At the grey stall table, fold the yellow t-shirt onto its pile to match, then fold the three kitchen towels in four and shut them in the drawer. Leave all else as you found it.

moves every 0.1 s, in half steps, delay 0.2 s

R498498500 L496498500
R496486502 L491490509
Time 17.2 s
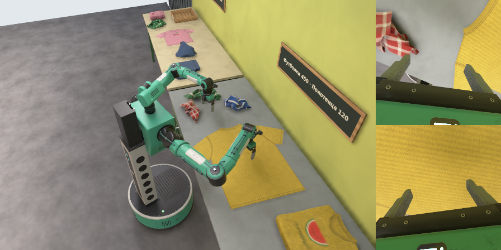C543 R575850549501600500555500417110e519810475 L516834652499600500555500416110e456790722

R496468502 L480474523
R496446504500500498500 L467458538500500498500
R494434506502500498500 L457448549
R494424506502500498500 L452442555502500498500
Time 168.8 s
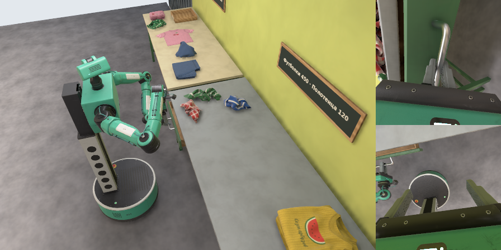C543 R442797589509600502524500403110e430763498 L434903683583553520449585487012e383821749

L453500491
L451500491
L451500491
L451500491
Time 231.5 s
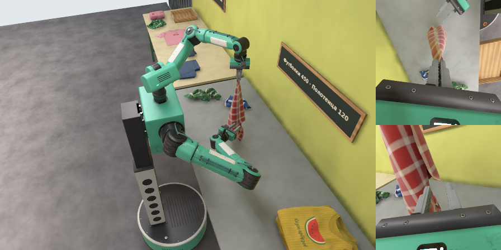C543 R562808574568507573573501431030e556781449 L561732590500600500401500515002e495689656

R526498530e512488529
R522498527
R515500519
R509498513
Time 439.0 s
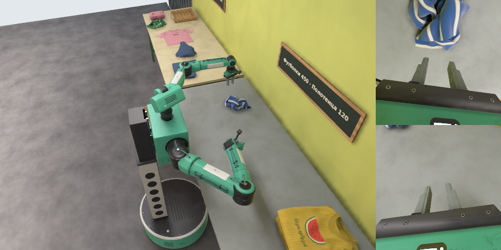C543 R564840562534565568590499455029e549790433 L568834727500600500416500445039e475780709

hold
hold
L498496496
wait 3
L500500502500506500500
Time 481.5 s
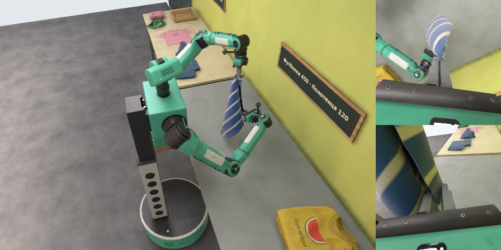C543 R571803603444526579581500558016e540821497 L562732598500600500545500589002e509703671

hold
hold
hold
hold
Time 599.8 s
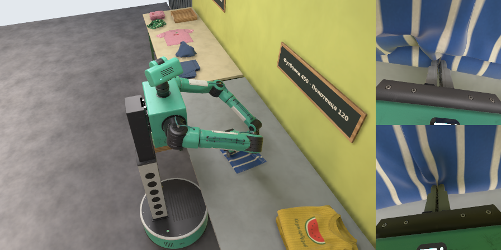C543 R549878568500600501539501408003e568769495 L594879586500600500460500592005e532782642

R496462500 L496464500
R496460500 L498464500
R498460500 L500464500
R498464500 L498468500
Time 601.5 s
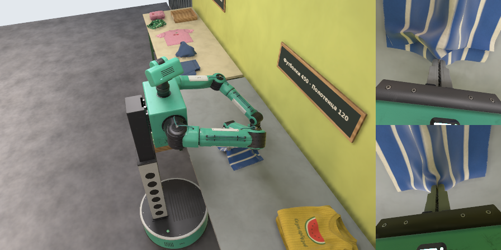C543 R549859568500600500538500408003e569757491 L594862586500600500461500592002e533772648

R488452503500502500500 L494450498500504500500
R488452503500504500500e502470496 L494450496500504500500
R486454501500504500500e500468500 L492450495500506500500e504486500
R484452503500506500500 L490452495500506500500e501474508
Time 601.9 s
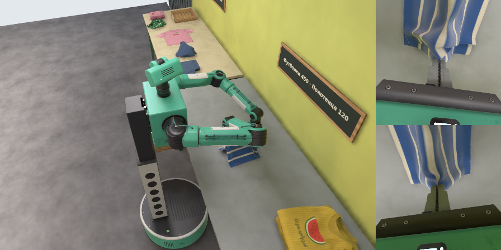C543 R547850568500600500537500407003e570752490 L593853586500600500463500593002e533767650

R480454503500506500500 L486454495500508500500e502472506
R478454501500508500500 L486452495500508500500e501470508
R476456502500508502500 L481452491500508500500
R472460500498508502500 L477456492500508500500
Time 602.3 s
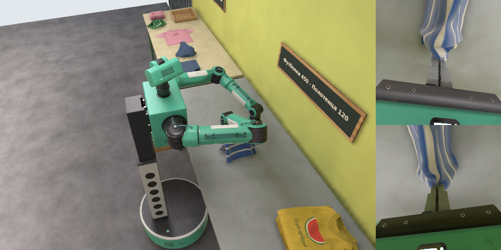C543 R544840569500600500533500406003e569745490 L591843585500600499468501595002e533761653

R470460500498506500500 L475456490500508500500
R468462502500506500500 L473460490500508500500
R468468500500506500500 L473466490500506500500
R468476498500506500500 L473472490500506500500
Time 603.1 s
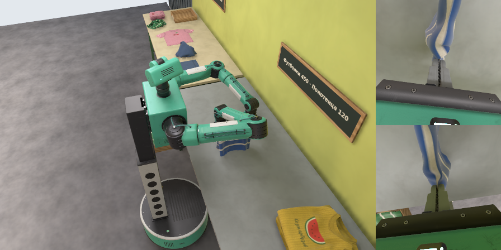C543 R534827569500600500524500403003e569738491 L582829581500600499476501597002e532753657

hold
R498500500500502500500 L498498500
hold
hold
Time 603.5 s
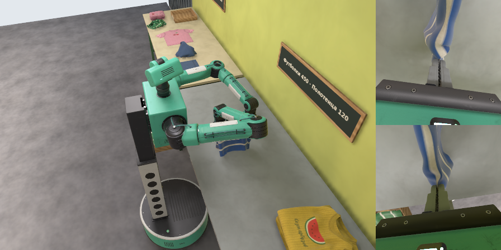C543 R533827569500600500524500403003e569737491 L581829581500600499477501597002e531752657

hold
hold
hold
hold
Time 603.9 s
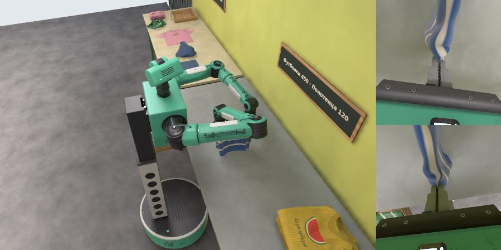C543 R533827569500600500524500403003e569737491 L581828581500600499477501597002e531752657

hold
hold
hold
hold
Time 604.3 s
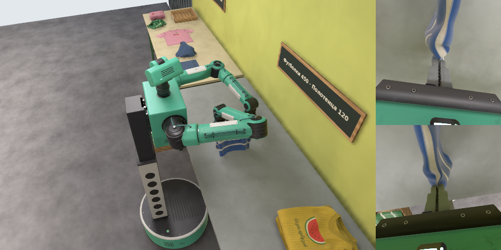C543 R533827569500600500524500403003e569737491 L581829581500600499477501597002e531752657

hold
hold
hold
hold
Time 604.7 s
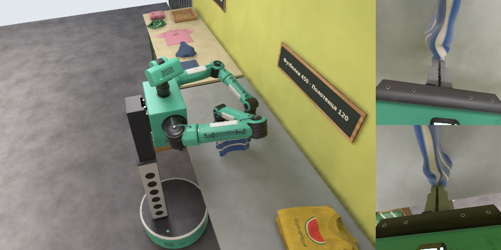C543 R533827569500600500524500403003e569737491 L581829581500600499477501597002e531752657

hold
hold
hold
hold
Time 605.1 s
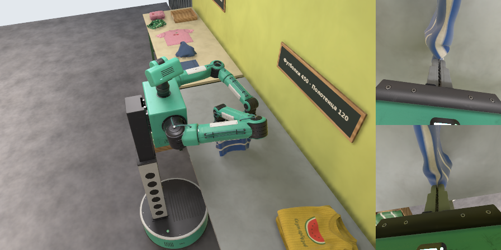C543 R533827569500600500524500403003e569737491 L581829581500600499477501597002e531752657

hold
hold
hold
hold
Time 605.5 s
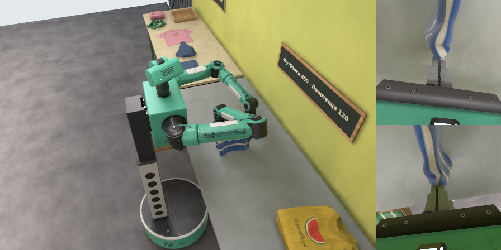C543 R533827569500600500524500403003e569737491 L581829581500600499477501597002e531752657

hold
hold
B499501500
B497504500
B494508500
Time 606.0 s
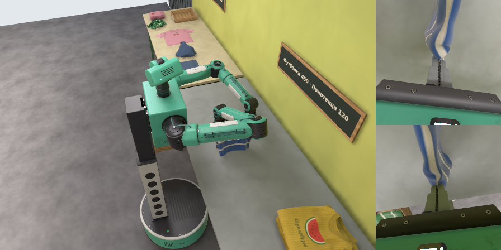C543 R533827569500600500524500403003e569737491 L581829581500600499477501597002e531752657

B491513500
B487518500
B484523500
B480528500
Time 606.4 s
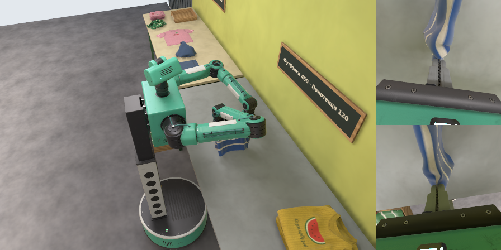C543 R530827571500600500524500403003e566737494 L579829583499600499477500597002e529752660

B477532500
B474536500
B472540500
B469544500
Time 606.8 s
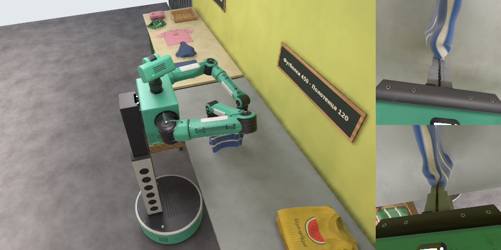C543 R520827580500600500524500403003e556737503 L568829592500600499477501597002e518752669

R496498502 B466548500
B464551500
B462553500
B460556501
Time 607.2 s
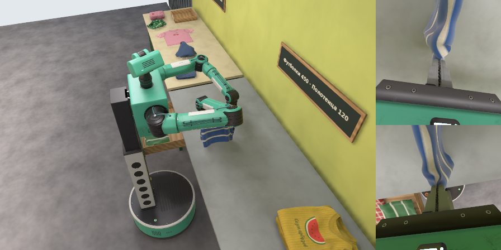C543 R504827594500600500524500403003e539737517 L552829606500600499477500597002e502752683

B459558500
B458560500
B456562500
B455563500
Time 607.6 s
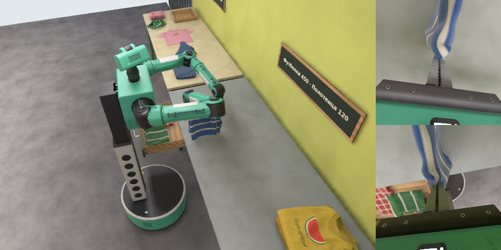C543 R482827613500600500524500403003e518737535 L531828625500600499477501597002e481752702

B455563500
B455563500
B455563500
B455563500
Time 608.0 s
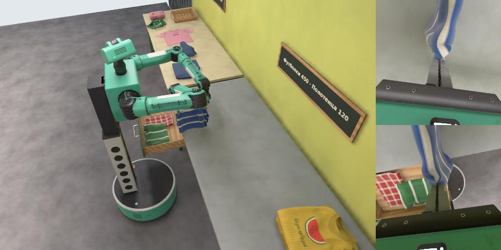C543 R458827634500600500524500403003e494737556 L507828646500600499477501597002e457752722

B456562501
B457561501
B458559500
B459558500
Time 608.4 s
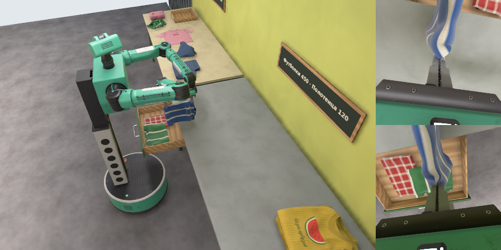C543 R434827655500600500524500403003e470737577 L483829667500600499477501597002e433752743

B461555500
B463552500
B465549500
B467546500
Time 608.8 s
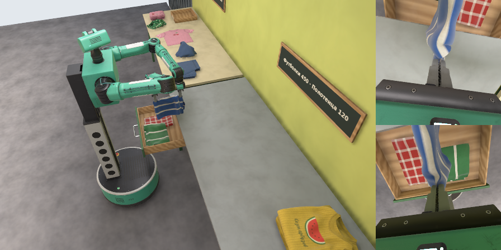C543 R412827675500600500524500403003e448737597 L460828686500600499477501597002e411752763

B470542500
B473538500
B476534500
B478531500
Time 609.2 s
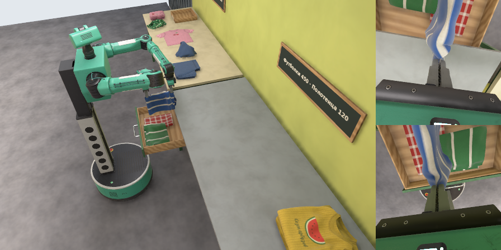C543 R394827690500600500524500403003e430737612 L442828702500600499477501597002e393753778

B482526500
B485521500
B489516500
B492511500
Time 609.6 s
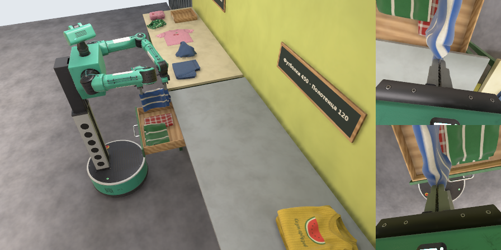C543 R382827701500600500524500403003e418737623 L430828713500600499477501597002e381753789

B496506500
hold
hold
hold
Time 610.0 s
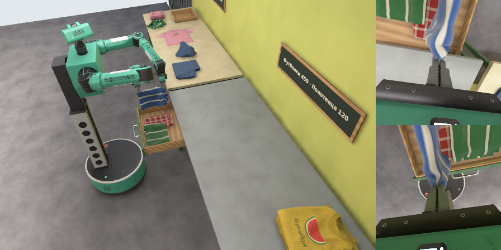C543 R378827705500600500524500403003e414737627 L426828717500600499477501597002e376753793

hold
hold
hold
hold
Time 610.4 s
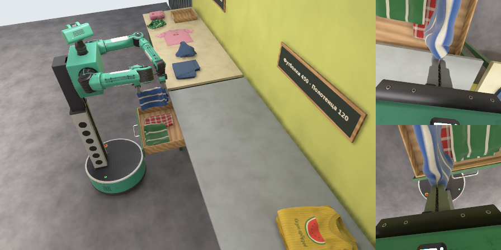C543 R378827704500600500524500403003e414737627 L426829716500600499477501597002e376752793

hold
hold
hold
hold
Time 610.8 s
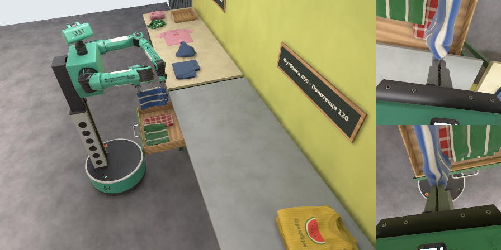C543 R378827704500600500524500403003e414737627 L426829716500600499477501597002e376752793

hold
hold
hold
hold
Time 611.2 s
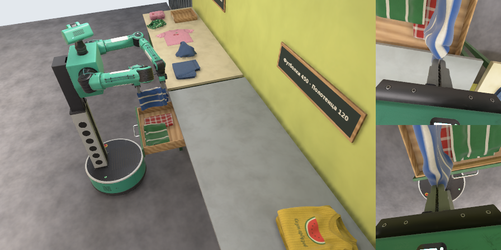C543 R378827704500600500524500403003e414737627 L426829716500600499477501597002e376752793

hold
hold
hold
hold
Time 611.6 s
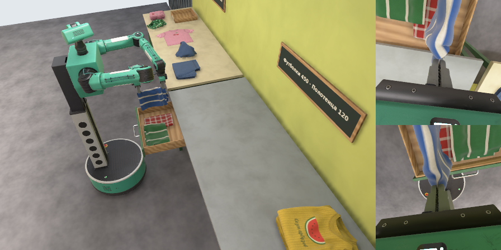C543 R378827704500600500524500403003e414737627 L426829716500600499477501597002e376752793

hold
R498502500 L498502500
R498512500e500516498 L498512500e502518498
R498528500e500532498 L498528500e502532498
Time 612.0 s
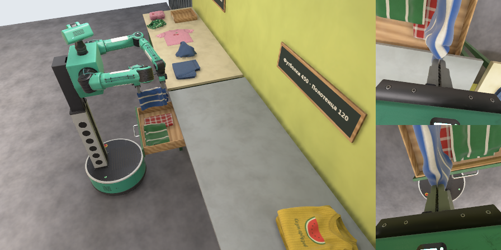C543 R378827704500600500524500403003e414737627 L426829716500600499477501597002e376752793

R498542498e500546498 L498542500e502548498
R498550498e500552500 L498550500e502554498
R496558500e502558500 L498556500e502558496
R496554500e502556500 L498552500e502554496
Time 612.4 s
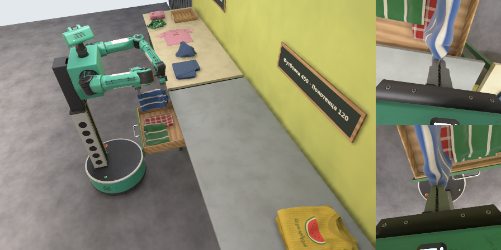C543 R378832705500600500524500403003e414743627 L426834716500600499477501597002e376758793

R498542500e500546498 L498542500e502546498
R498540498e500544498 L498540500e502544498
R496542498e500546498 L498540500e502546498
R498546500e500548498 L498544500e502550498
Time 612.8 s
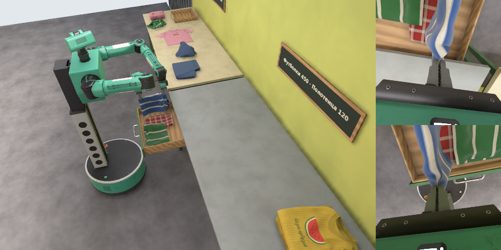C543 R378843705500600500524500403003e414753627 L426845716500600499477501597002e376768793

R498544500e500548498 L498544500e502550498
R498544500e500548498 L498546500e502550498
R498538500e500544498 L498538500e502546498
R498528500e500536496 L498528500e500538498
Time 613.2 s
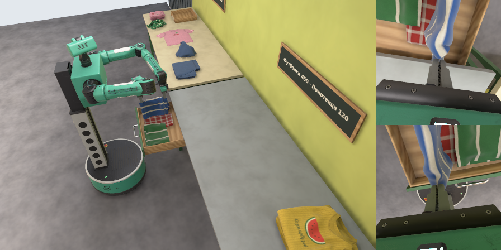C543 R378853705500600500524500403003e414763627 L426855716500600499477501597002e376778793

R498512498
hold
R496500500 L498498498
hold
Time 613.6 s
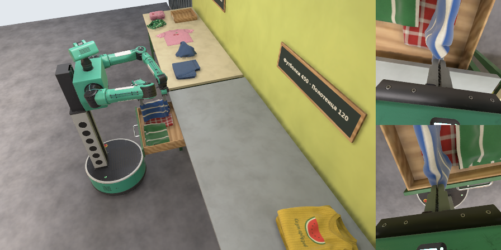C543 R378859704500600500524500403003e414770627 L426861716500600499477501597002e376785793

hold
hold
hold
hold
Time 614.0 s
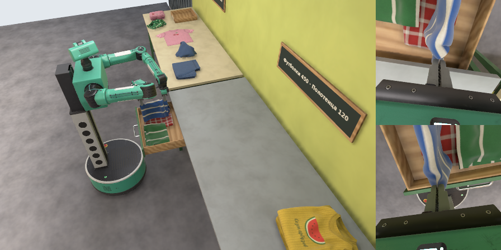C543 R378859704500600500524500403003e414770627 L426861716500600499477501597002e376785793

hold
hold
hold
hold
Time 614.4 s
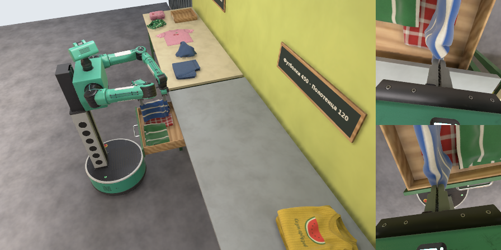C543 R378859704500600500524500403003e414770627 L426861716500600499477501597002e376785793

hold
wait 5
R497498510502500500500 L497498510502500500500
R496498522504500502500 L496498522504498500500
R494500532504502502500 L496498532506498500500
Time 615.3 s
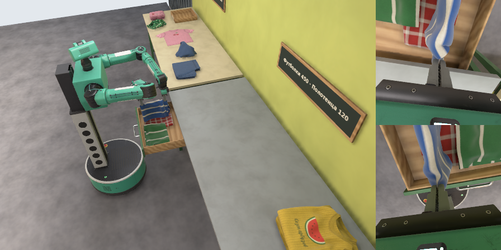C543 R378859704500600500524500403003e414770627 L426861716500600499477501597002e376785793

R495500538506502502500 L494500536506500502500
R493502543508500501500 L493500541508502501500
R493502543508500501500 L493500545510500501500
R491502543508500501500 L493502545510500503500
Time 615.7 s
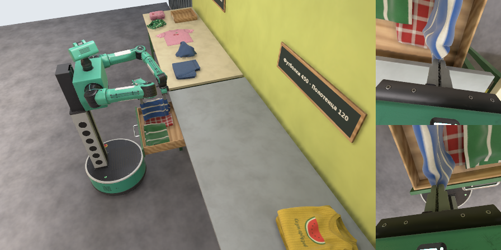C543 R377859711499600503523503403003e414771631 L425861722499600503476497597002e375784796

R493502545510500503500 L493502545510500503500
R491504549512500503500 L491504549512500503500e495492512
R492506553514500503500 L491504551512500503500e493488513
R491508549514500503500 L491508549512500503500
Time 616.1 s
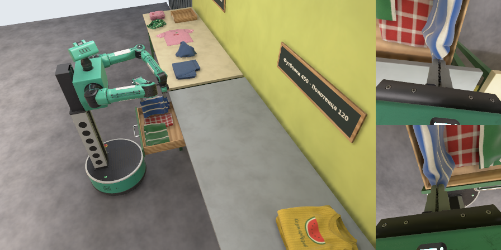C543 R376860720498600509523509403003e414774636 L424862731497600509477490597002e373783799

R493510541512500503500 L493508543512500503500
R494516522510500501500e500516506 L496514522510500501500
R498518506508500501500 L498518504508500501500
R500520494 L499520492
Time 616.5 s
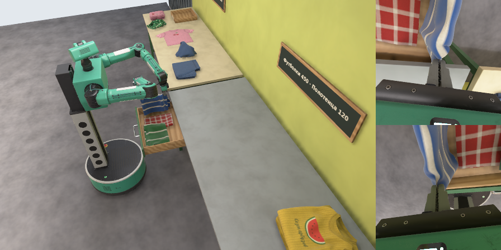C543 R375862730495598518523518404003e414779640 L423864742495598518477482596002e371782802

R499520488 L501520490
R499510492502500500500 L502510494502500500500
hold
hold
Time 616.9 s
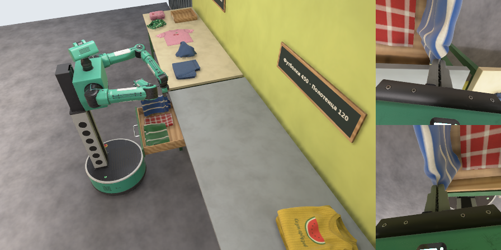C543 R375866730495598521523522405003e414782639 L423868741494598521477478595002e373783800

hold
hold
hold
L498498498
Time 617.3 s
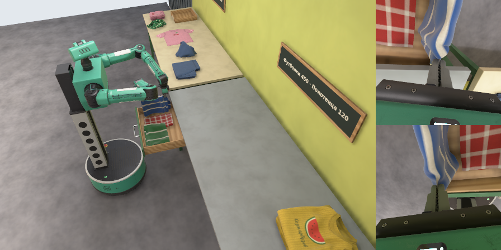C543 R375867730495597522523523405003e414782638 L423868741494597522477477595002e373784799

hold
hold
hold
hold
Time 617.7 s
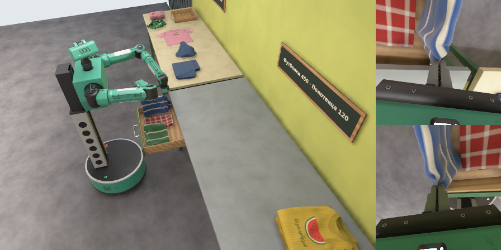C543 R375867730495597522523523405003e414782638 L423868741495597522477477595002e373784799

hold
hold
hold
R499500488 L501498490
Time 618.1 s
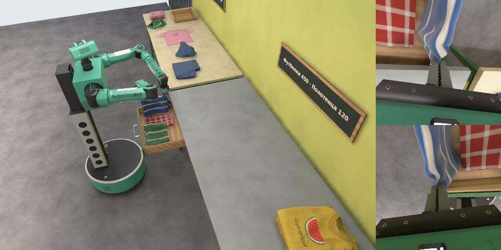C543 R375867730495597522523523405003e414782638 L423868741495597522477477595002e373784799

R502500478502502500500 L502498478502502500500
R506500468504502502500 L506498468504502500500
R505500462504500502500 L508500463504500500500
R507504459504500502500 L507502459504500500500
